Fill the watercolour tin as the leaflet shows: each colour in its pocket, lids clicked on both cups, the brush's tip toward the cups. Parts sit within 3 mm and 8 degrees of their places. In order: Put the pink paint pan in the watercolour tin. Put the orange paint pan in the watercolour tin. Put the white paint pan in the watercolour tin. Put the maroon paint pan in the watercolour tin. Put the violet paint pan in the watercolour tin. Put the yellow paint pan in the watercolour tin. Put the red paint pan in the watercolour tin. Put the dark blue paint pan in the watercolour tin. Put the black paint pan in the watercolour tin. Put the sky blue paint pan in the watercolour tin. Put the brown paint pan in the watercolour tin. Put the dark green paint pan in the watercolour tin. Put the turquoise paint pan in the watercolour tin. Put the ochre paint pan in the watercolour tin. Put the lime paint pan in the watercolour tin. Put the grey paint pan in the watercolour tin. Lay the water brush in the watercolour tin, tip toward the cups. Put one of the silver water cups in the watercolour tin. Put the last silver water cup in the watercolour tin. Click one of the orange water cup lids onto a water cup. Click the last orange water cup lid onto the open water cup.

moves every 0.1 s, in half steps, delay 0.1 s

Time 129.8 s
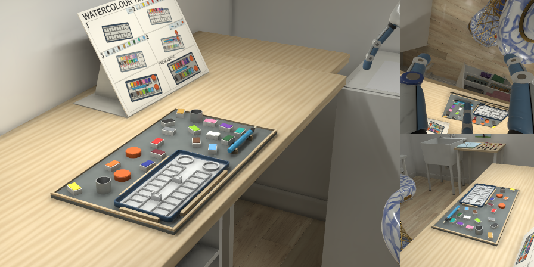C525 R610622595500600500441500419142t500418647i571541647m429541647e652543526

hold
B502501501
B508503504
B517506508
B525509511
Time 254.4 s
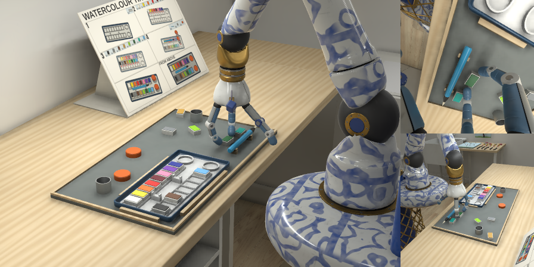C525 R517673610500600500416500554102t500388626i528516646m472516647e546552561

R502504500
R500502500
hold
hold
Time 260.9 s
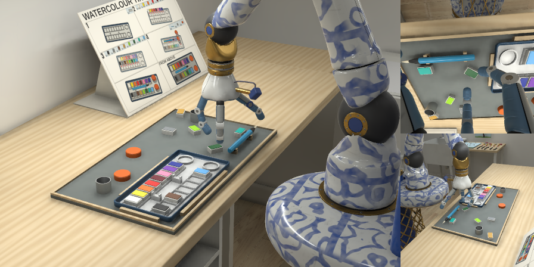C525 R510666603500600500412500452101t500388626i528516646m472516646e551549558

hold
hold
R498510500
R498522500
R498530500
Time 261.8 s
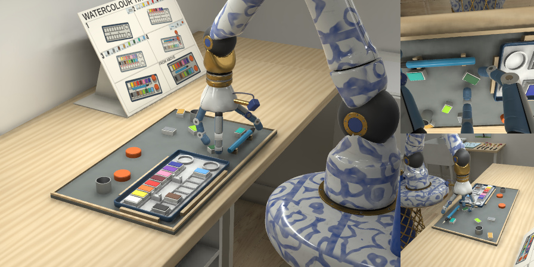C525 R509674603500600500412500452101t500388626i528516646m472516646e547551561

hold
hold
Ri492495501m509495501
hold
Ri491495500m509495500
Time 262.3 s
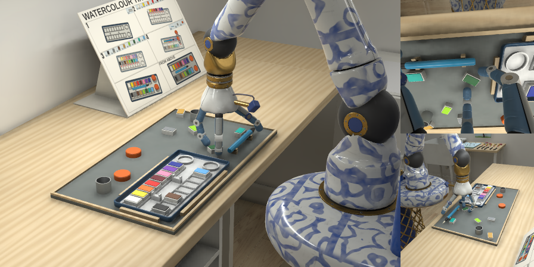C525 R509674603500600500412500452099t500388626i526515647m473515647e547551561

Ri492496499m508496499
Rm505497499
hold
Ri497498500m503498500
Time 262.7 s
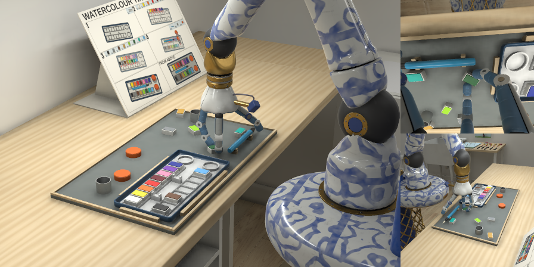C525 R509674603500600500412500452085t500388626i517510647m483509647e547551561

Ri495498499m505498499
Ri494497499m507498498
Ri492497498m508498497
Ri492497497m509499496
Ri491498496
R500496500
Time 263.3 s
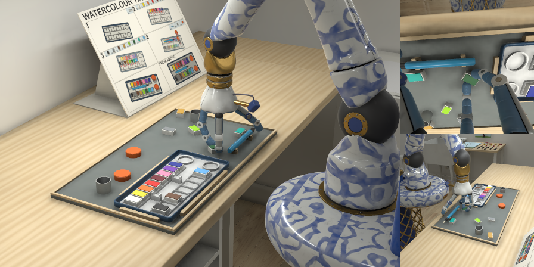C525 R509674603500600500412500452082t500388626i516508648m484508647e547551561

R500476500
R499456496500502500500
R492450474500516500500
R482460446500534500500
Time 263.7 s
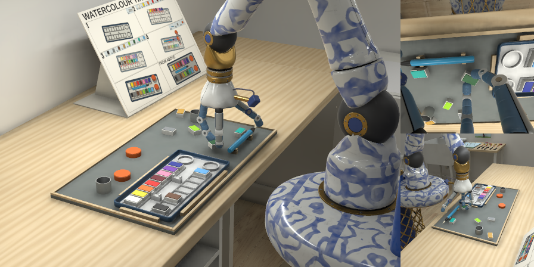C525 R509669602500600500412500453082t500388626i516507647m484508647e549550559

R472476412500552498500
R465492391500566500500
R461498380500574500500
R461502382498574500500
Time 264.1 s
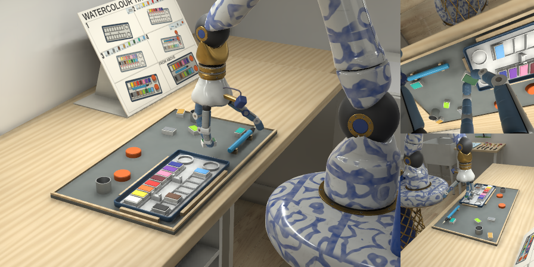C525 R504664586500600501401500485082t500388626i516507647m484508647e553546549

R465508393498566500500
R471516408498556502500
R479520434500542502500
R487522457500528500500
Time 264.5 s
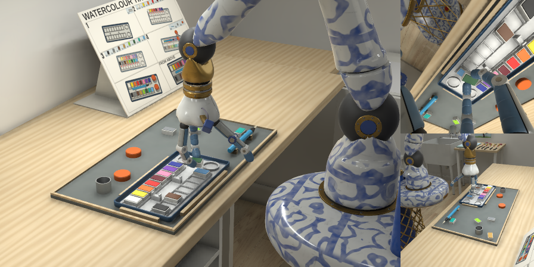C525 R497665564500600501405500532082t500388626i516507647m484508647e551546542

R494516477498514500500
R497508491
hold
hold
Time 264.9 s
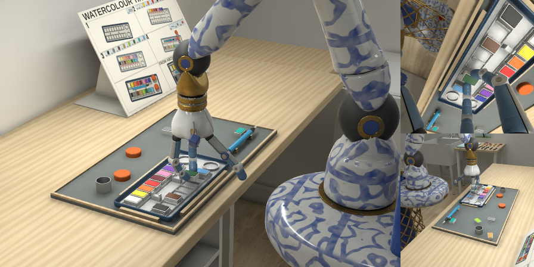C525 R495668558500600500411500545082t500388626i516507647m484508647e549546540

hold
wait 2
R500502500500504500500
R500506498500510500500
R500510498500512500500
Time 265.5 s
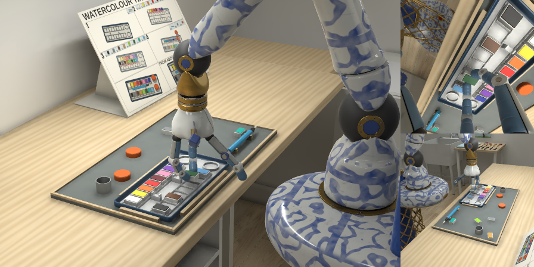C525 R495669558500600500411500545082t500388626i516507647m484508647e548546540

R500512498
R500512500
R500510500
R500506500
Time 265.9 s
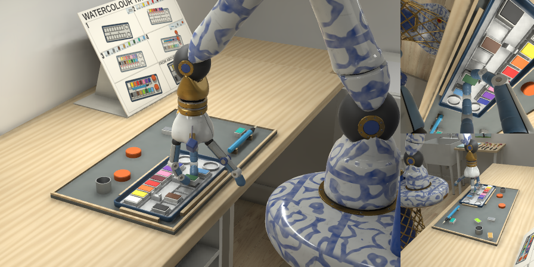C525 R495671557500600500414500550082t500388626i516507647m484508647e546547540

hold
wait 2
Ri508505499m492505499
Ri507504499m493504499
Ri507504498m492504498
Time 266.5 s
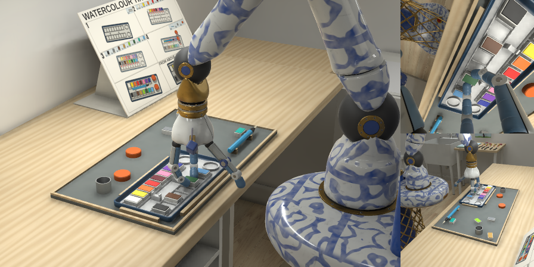C525 R495672557500600500413500550084t500388626i516508647m483509646e546547540

Ri510506500m490506500
Ri507505501m493504501
Rm496503501
Ri501502501
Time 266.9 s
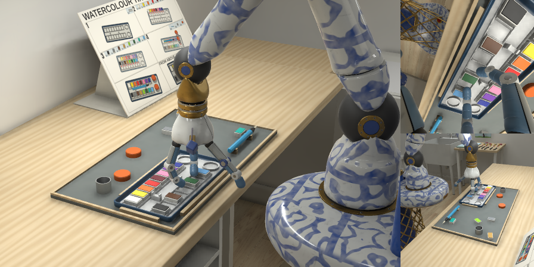C525 R495672557500600500413500550100t500388626i527514646m473515646e546547540

Rm500500501
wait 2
R500476500
R503456505
R514456525
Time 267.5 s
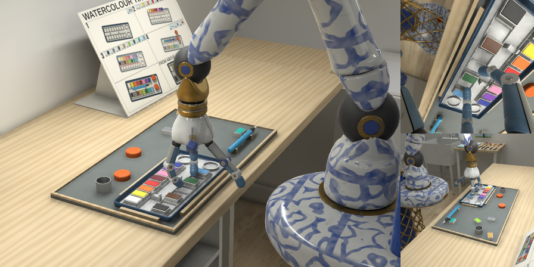C525 R495669557500600500413500550102t500388626i528516647m472516647e550546540

R526472551
R537486581500498500500
R548496601
R553500610500498500500
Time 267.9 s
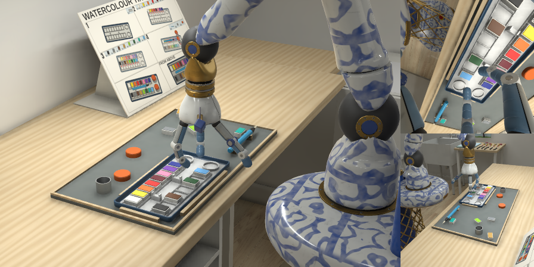C525 R500664567500600500413500549102t500388626i528516647m472516647e554545542

R554500612500496498500
R554500612
R556500613
R554500612502498500500
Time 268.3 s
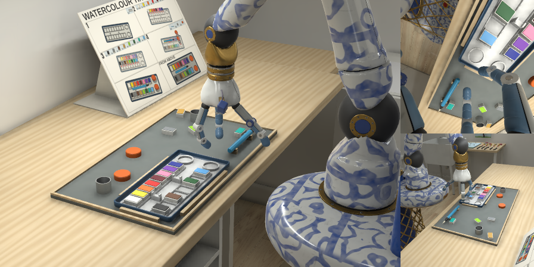C525 R511664590500600499412500547102t500388626i528516647m472516647e554546549

R553500610502496500500
R548504601
R541508586502498498500e481518541
R528512561
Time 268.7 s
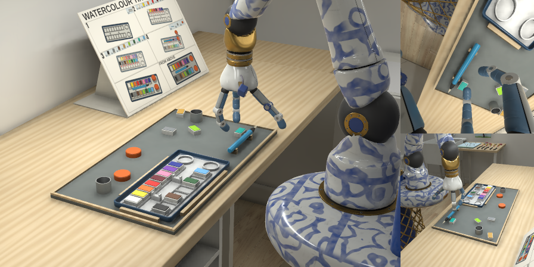C525 R523664615500600499411500546102t500388626i528516647m472516647e552550561

R518514539
R511510520
R505504507
hold
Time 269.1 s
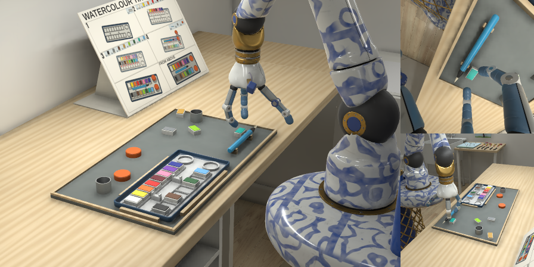C525 R526666623500600500411500545102t500388626i528516647m472516647e550551565

hold
hold
R498510502
R498522502
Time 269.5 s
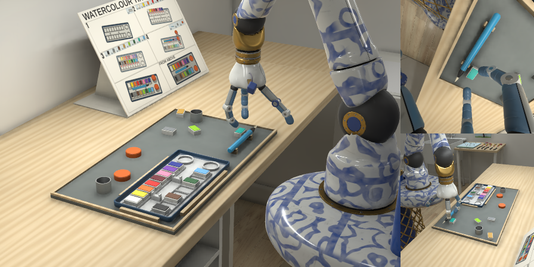C525 R526667623500600500411500545102t500388626i528516647m472516647e550551565

R498530502500498500500
R500530500
R500524500
R500514500
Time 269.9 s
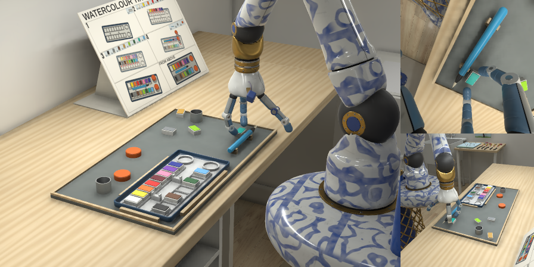C525 R526672623500600500410500544102t500388626i528516647m472516647e548553567

R500506500
R500502500
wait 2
Ri493496500m507497500
hold
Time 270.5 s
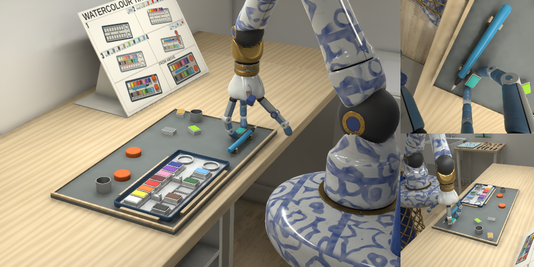C525 R526674623500600500410500545102t500388626i528516647m472516647e547554568

hold
hold
Ri497498499m504498499
Ri496498498m505497498
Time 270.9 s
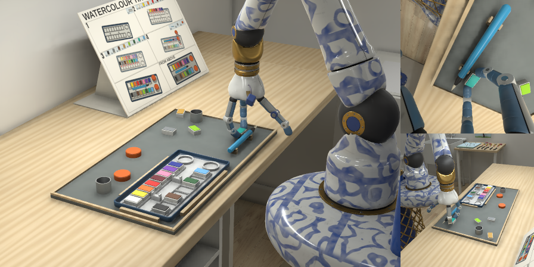C525 R526674623500600500410500545094t500388626i523513647m477513647e547554568

Ri495498498m506497498
Ri494498498m507497497
Ri493499498m507499497
Ri492500498m508500497
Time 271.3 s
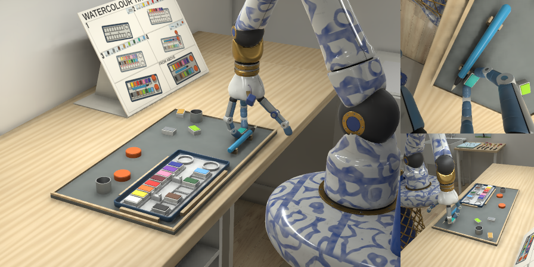C525 R526674623500600500410500545092t500388626i522511647m478511646e547554568

hold
hold
R500476500
R498454498500498500500
